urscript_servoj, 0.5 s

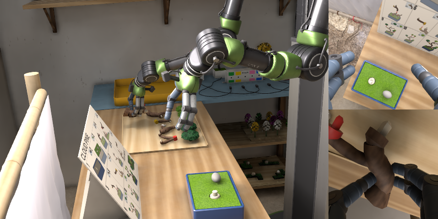R joints 34 8 67 -47 -41 -99, 479 -551 88, 22 -14 -96, -10 98 -17, 19, tips 0 -17 144, 12 19 147, -12 20 147. L joints 1 11 101 39 -92 86, 608 160 311, 39 2 -92, -4 -100 -4, 85, tips 0 52 146, 12 -50 147, -12 -50 147. Torso joints 784. Base. Camera 1070 1118 734, -38 -86 -34, -90 43 -6
servoj([0.5897, 0.1403, 1.1633, -0.8238, -0.7198, -1.7278]) # right
rq_move(216) # right
set_thumb([0.000, -0.017, 0.144]) # right
set_index([0.012, 0.019, 0.147]) # right
set_middle([-0.012, 0.020, 0.147]) # right
servoj([0.0158, 0.1953, 1.7643, 0.6873, -1.6008, 1.5086]) # left
rq_move(84) # left
set_thumb([0.000, 0.052, 0.146]) # left
set_index([0.012, -0.050, 0.147]) # left
set_middle([-0.012, -0.050, 0.147]) # left
set_torso([0.784])
set_base([0.000, 0.000, 0.0000])

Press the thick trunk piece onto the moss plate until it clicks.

servoj([0.4189, 0.1489, 1.3307, -0.4840, -1.2365, -1.7888]) # right
rq_move(246) # right
set_thumb([0.000, 0.010, 0.131]) # right
set_index([0.012, -0.005, 0.136]) # right
set_middle([-0.012, -0.006, 0.135]) # right
rq_move(83) # left
set_base([0.000, 0.000, -0.0001])
